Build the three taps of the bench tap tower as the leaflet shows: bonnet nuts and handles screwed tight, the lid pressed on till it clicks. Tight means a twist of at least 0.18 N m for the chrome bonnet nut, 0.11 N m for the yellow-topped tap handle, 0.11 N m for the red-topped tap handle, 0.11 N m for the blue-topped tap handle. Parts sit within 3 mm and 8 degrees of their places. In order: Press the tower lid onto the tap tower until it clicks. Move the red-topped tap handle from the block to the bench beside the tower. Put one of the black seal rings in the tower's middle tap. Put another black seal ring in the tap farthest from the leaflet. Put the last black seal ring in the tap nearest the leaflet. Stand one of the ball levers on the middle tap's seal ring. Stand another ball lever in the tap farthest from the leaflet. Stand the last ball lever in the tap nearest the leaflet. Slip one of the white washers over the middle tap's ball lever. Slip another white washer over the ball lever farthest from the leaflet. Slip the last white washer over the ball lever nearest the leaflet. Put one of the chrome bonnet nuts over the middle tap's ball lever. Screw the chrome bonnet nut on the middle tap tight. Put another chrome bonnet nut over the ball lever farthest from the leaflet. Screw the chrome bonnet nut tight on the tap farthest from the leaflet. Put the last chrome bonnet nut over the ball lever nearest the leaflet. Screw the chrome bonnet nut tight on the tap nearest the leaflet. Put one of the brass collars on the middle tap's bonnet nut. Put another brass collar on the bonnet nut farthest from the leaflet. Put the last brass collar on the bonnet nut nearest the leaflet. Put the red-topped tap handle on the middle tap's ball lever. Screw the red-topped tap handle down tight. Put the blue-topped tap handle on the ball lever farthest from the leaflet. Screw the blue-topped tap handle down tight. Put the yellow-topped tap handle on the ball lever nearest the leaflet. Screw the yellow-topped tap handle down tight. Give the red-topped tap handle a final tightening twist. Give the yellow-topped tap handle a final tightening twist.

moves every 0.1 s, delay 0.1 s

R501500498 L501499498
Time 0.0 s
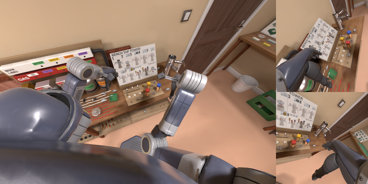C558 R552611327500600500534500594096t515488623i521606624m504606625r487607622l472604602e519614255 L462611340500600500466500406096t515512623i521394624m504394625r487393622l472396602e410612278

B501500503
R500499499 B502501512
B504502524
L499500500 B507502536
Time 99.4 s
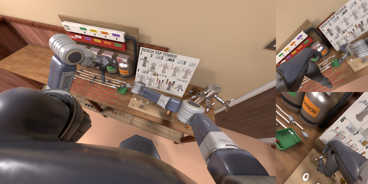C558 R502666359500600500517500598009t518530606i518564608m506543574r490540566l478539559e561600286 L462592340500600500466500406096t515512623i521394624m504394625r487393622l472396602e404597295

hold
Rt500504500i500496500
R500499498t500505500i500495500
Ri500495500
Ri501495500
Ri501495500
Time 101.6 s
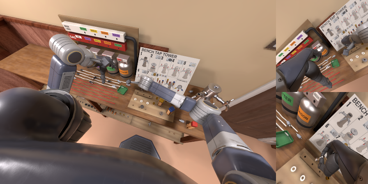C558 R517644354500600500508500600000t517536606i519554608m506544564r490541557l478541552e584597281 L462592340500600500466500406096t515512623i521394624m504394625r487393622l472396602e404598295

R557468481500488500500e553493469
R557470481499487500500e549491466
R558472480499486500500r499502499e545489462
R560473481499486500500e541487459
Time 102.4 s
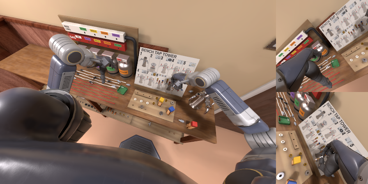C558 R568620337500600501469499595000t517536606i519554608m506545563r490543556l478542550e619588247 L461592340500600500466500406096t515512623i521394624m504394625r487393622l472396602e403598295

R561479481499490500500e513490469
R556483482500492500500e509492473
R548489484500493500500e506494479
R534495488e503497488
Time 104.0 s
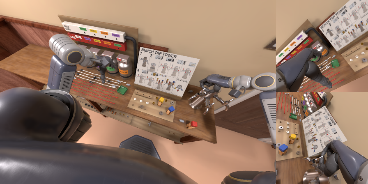C558 R600614328496600508450492586000t517536606i519554608m506545563r490543556l478542550e621589229 L461592340500600500466500406096t515512623i521394624m504394625r487393622l472396602e403598295

R499509499
R500508499
R500506499
R500504499
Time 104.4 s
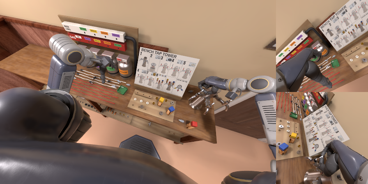C558 R600618328496600507450492586000t517536606i519554608m506545563r490543556l478542550e620591229 L461592340500600500466500406096t515512623i521394624m504394625r487393622l472396602e403598295

R500503499
R499502499
R499501499
hold
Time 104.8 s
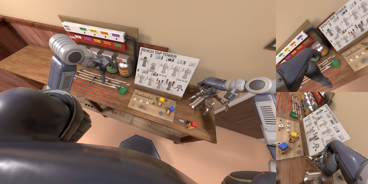C558 R600619328496600507450492586000t517536606i519554608m506545563r490543556l478542550e620592229 L461592340500600500466500406096t515512623i521394624m504394625r487393622l472396602e403598295

hold
R500502499
R500504499
R500504499
R500503499
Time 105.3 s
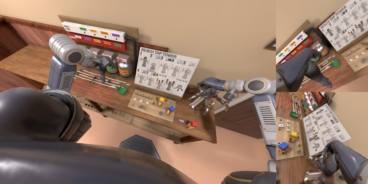C558 R600620328496600507450492586000t517536606i519554608m506545563r490543556l478542550e619593229 L461592340500600500466500406096t515512623i521394624m504394625r487393622l472396602e403598295

hold
hold
Rt500505498i501495497
Rt500502499i500498499
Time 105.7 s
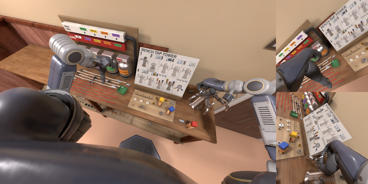C558 R600621328496600507450492586000t518536606i519554608m506545563r490543556l478542550e619593229 L461592340500600500466500406096t515512623i521394624m504394625r487393622l472396602e403598295

Rt500499500i500501500
Rt500498500i500502500
Rt500496500i499503499
R499500499t500495500i499504499
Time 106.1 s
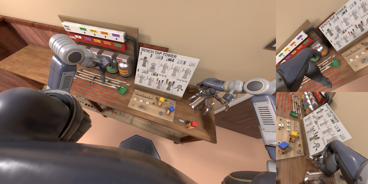C558 R600621328496600507450492586001t517534606i519556608m506545563r490543556l478542550e619593229 L461592340500600500466500406096t515512623i521394624m504394625r487393622l472396602e403598295

Rt500494501i499509500m500499505r500498504l500498504
Rt500498500i499507500m500498507l500499503
Rm500498508r500498507l501498505
Rt500501500m500500506r500500504l501499502
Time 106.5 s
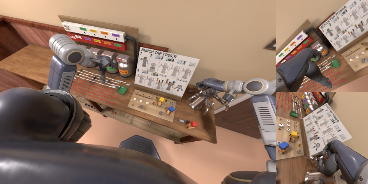C558 R600621328496600507450492586009t517529606i518564608m506543568r490541559l478541553e619593228 L461592340500600500466500406096t515512623i521394624m504394625r487393622l472396602e403598295

Rm500501504r500500504l500500502
Rl500500502
Rm500501502r500500502
Rm500500501r500500502
Rl501500502
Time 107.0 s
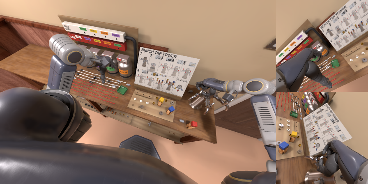C558 R600621328496600507450492586009t517530606i518565608m506543574r490541565l478539557e619593228 L461592340500600500466500406096t515512623i521394624m504394625r487393622l472396602e403598295

R500498499t500496500i500504500r500499501
R500492500496500498500t500495500i500505500
R498487500493500496500
R495485500495500497500e509481512
R490488500
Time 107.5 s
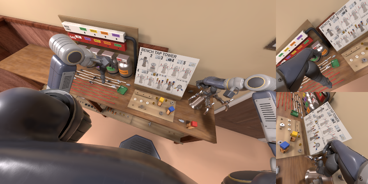C558 R599617328500600501450499587016t517525606i518569608m506543574r490540566l479540559e622587232 L461592340500600500466500406096t515512623i521394624m504394625r487393622l472396602e403598295

R478498501500502500500
R466510502500504500500
R455521503500505500500
R448527504500507500500e490516511
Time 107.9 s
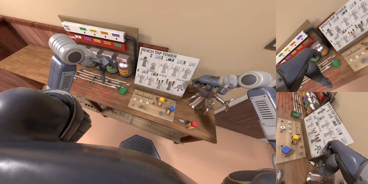C558 R588619329500600500454500589017t517525606i518569608m506543574r490540566l479540559e620590236 L461592340500600500466500406096t515512623i521394624m504394625r487393622l472396602e403597295

R446531503500509500500e487517514
R446532503500509500500e483521516
R446533503501510501500e478525519
R447534503501510500500
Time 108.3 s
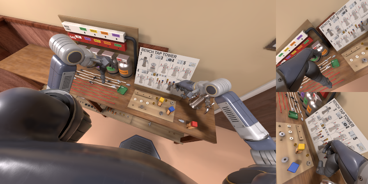C558 R565633331500600500466500594017t517525606i518569608m506543574r490540566l479540559e613599243 L461592340500600500466500406096t515512623i521394624m504394625r487393622l472396602e403598295

R449535504501510500500
R449536504500510500500
R450538503500509500500
R452538503501509500500e464520517
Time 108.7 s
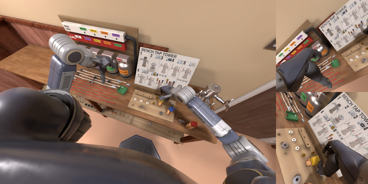C558 R541649333500600499480501598017t517525606i518569608m506543574r490540566l479540559e598611251 L461592340500600500466500406096t515512623i521394624m504394625r487393622l472396602e403597295

R457536502501507500500e468515515
R465532502501505500500e472511512
R478524502501504500500
R490516500
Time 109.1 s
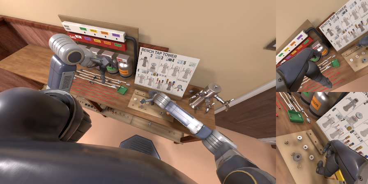C558 R524664334500600500490500599017t517525606i518569608m506543574r490540566l479540559e586616257 L462592340500600500466500406096t515512623i521394624m504394625r487393622l472396602e404598295

R497507499
hold
hold
hold
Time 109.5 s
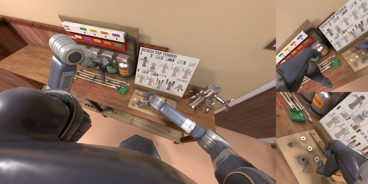C558 R522667335500600500491500600017t517525606i518569608m506543574r490540566l479540559e585617256 L462592340500600500466500406096t515512623i521394624m504394625r487393622l472396602e403598295

hold
hold
R501508499
R501516499
R500517499
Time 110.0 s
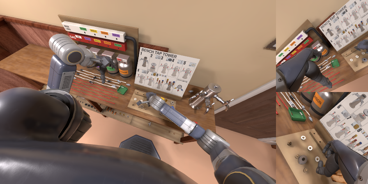C558 R522671335500600500491500600017t517525606i518569608m506543574r490540566l479540559e584617256 L461592340500600500466500406096t515512623i521394624m504394625r487393622l472396602e403598295

R500514499
R500511498
R500507498
R501504499
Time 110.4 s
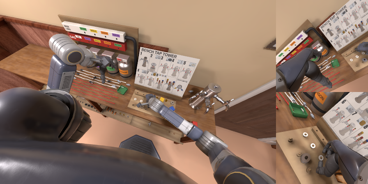C558 R522676335500600500491500600017t517525606i518569608m506543574r490540566l479540559e583618255 L462592340500600500466500406096t515512623i521394624m504394625r487393622l472396602e404598295

hold
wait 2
Rt500505500i500495500
hold
Ri500495500
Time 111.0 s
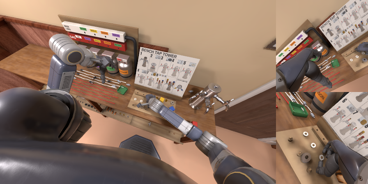C558 R522676335500600500491500600013t517527606i517567608m506543574r490540566l479540559e583618254 L462592340500600500466500406096t515512623i521394624m504394625r487393622l472396602e404598295

Ri500495500
Rt500501500i500495500
Rt500502500i501495500
Rt500503500i501495500
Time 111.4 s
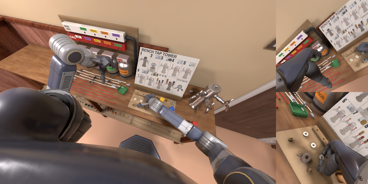C558 R522676335500600500491500600007t517530606i518561608m506543574r490540566l479540559e583618254 L462592340500600500466500406096t515512623i521394624m504394625r487393622l472396602e404598295

Rt500501500i500499500
Rt500501499i500498498
Rt501503498i501496497m500500497r500500497l500500497
R501498499i501496498
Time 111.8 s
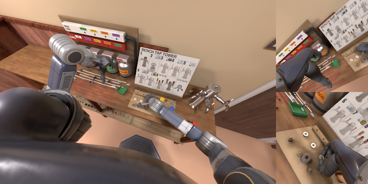C558 R522676335500600500491500600006t517531607i518560608m506543574r490540566l479540559e583618255 L462592340500600500466500406096t515512623i521394624m504394625r487393622l472396602e404598295

R500494499t501504498i501495498m500500497r500500497
R500488497t500503498m500500497r500500497l501501498e504496504
R500482494m500500497l501501498
R504476487m500500497r500500497l500501498
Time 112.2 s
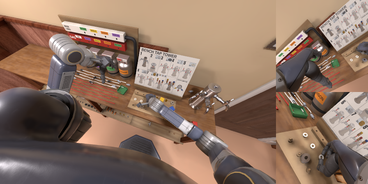C558 R522673334500600501491499600005t518532607i518560608m506543569r490540562l479540555e585618255 L462592340500600500466500406096t515512623i521394624m504394625r487393622l472396602e404598295

R510470478
R522464472500499500500m500500497r500501498l500501498e520498476
R536461469499498500500e530492471
R547462471499498500500e537486469
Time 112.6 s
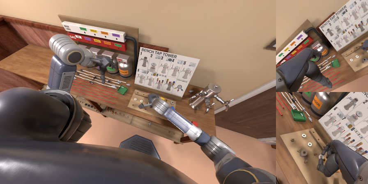C558 R529659325500600501490499599005t518532607i518560608m506543566r490541559l478541553e593617244 L462592340500600500466500406096t515512623i521394624m504394625r487393622l472396602e404598295

R553464474499497500500m500501499r500501499
R556466477499497499500
R558468480499497499500
R560470482499497500500e534463462
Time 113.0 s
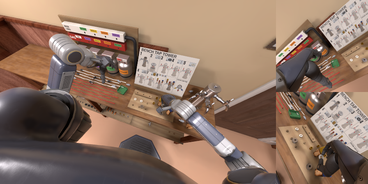C558 R551643314500600501486499599005t518532607i518560608m506544565r490542558l478542552e609606228 L461592340500600500466500406096t515512623i521394624m504394625r487393622l472396602e403598295

R561471484499497500500
R562473487499497500500
R563474490500497500500
R564476493500498500500
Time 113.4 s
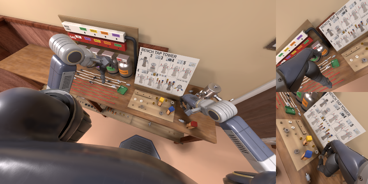C558 R578631308500600500481500598005t518532607i518560608m506544565r490542558l478542552e619590211 L461592340500600500466500406096t515512623i521394624m504394625r487393622l472396602e403598295

R564478495500498500500
R561481500500498500500
R555485505e507484502
R543490508500499500500e507488508
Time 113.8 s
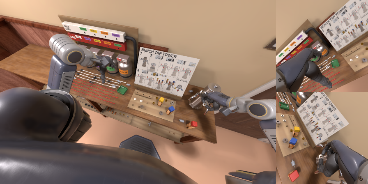C558 R606622307500600501479499598005t518532607i518560608m506544565r490542558l478542552e621581206 L461592340500600500466500406096t515512623i521394624m504394625r487393622l472396602e403598295

R528495508
R515498505
hold
hold
